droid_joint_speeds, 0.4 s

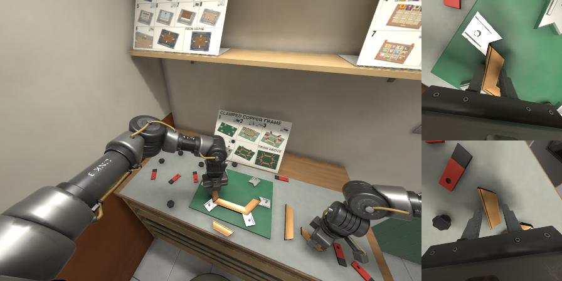R joints 85 59 -123 124 -59 -23 -73, 344 -378 33, 0 0 -100, -67 74 0, 43. L joints 84 0 -112 81 -67 -2 7, 503 27 45, 0 0 -100, 27 -96 0, 30. Torso joints 847. Base. Camera 134 8 691, 76 8 -65, 10 -99 0

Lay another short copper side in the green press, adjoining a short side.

[-0.06, -0.02, 0.00, -0.05, 0.05, -0.03, -0.05, 0.61, -0.04, -0.01, -0.02, -0.04, 0.03, -0.02, -0.02, 0.82, 0.000, 0.000, 0.000, 0.000]
